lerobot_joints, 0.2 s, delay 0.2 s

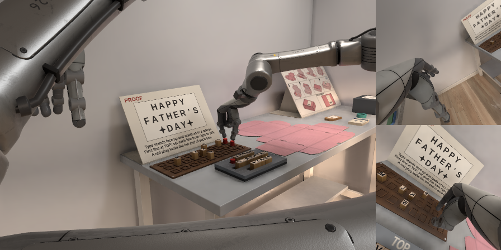R joints 90 60 -88 75 -103 53 -134, 774 -261 67, 2 0 -100, 100 -7 2, 10, tips 15 32 134, 17 69 135, 7 47 80, -11 44 71. L joints 61 71 -17 122 76 -106 54, 585 336 280, 0 0 -100, -100 0 0, 104, tips 9 10 133, 25 -112 135, 6 -113 135, -11 -113 131. Torso joints 555. Base. Camera 142 495 364, 72 -65 -25, -68 -73 -5
{"right_j1.pos": 89.9, "right_j2.pos": 60.5, "right_j3.pos": -88.1, "right_j4.pos": 75.2, "right_j5.pos": -102.7, "right_j6.pos": 53.0, "right_j7.pos": -134.0, "right_grip.pos": 10, "right_thumb_x.pos": 15.5, "right_thumb_y.pos": 31.7, "right_thumb_z.pos": 134.2, "right_index_x.pos": 16.8, "right_index_y.pos": 69.3, "right_index_z.pos": 135.2, "right_middle_x.pos": 7.0, "right_middle_y.pos": 46.6, "right_middle_z.pos": 80.3, "right_ring_x.pos": -10.9, "right_ring_y.pos": 43.6, "right_ring_z.pos": 71.1, "left_j1.pos": 60.9, "left_j2.pos": 70.8, "left_j3.pos": -16.6, "left_j4.pos": 122.1, "left_j5.pos": 76.0, "left_j6.pos": -105.9, "left_j7.pos": 53.6, "left_grip.pos": 100, "left_thumb_x.pos": 8.8, "left_thumb_y.pos": 9.9, "left_thumb_z.pos": 133.1, "left_index_x.pos": 24.9, "left_index_y.pos": -112.5, "left_index_z.pos": 134.8, "left_middle_x.pos": 6.5, "left_middle_y.pos": -112.6, "left_middle_z.pos": 135.3, "left_ring_x.pos": -11.4, "left_ring_y.pos": -113.3, "left_ring_z.pos": 131.3, "t1.pos": 554.6, "forward.pos": 0.0, "left.pos": 0.0, "turn_left.pos": 0.0}

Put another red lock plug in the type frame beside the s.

{"right_j1.pos": 85.1, "right_j2.pos": 57.0, "right_j3.pos": -85.3, "right_j4.pos": 58.4, "right_j5.pos": -95.3, "right_j6.pos": 48.5, "right_j7.pos": -151.6, "right_grip.pos": 10, "right_thumb_x.pos": 15.6, "right_thumb_y.pos": 31.6, "right_thumb_z.pos": 134.2, "right_index_x.pos": 16.7, "right_index_y.pos": 69.1, "right_index_z.pos": 135.2, "right_middle_x.pos": 6.9, "right_middle_y.pos": 46.7, "right_middle_z.pos": 80.5, "right_ring_x.pos": -10.8, "right_ring_y.pos": 43.7, "right_ring_z.pos": 70.4, "left_j1.pos": 60.9, "left_j2.pos": 70.8, "left_j3.pos": -16.6, "left_j4.pos": 122.1, "left_j5.pos": 76.1, "left_j6.pos": -105.9, "left_j7.pos": 53.6, "left_grip.pos": 100, "left_thumb_x.pos": 8.8, "left_thumb_y.pos": 9.9, "left_thumb_z.pos": 133.1, "left_index_x.pos": 24.9, "left_index_y.pos": -112.5, "left_index_z.pos": 134.8, "left_middle_x.pos": 6.5, "left_middle_y.pos": -112.6, "left_middle_z.pos": 135.3, "left_ring_x.pos": -11.4, "left_ring_y.pos": -113.3, "left_ring_z.pos": 131.3, "t1.pos": 554.5, "forward.pos": 0.0, "left.pos": 0.0, "turn_left.pos": 0.0}
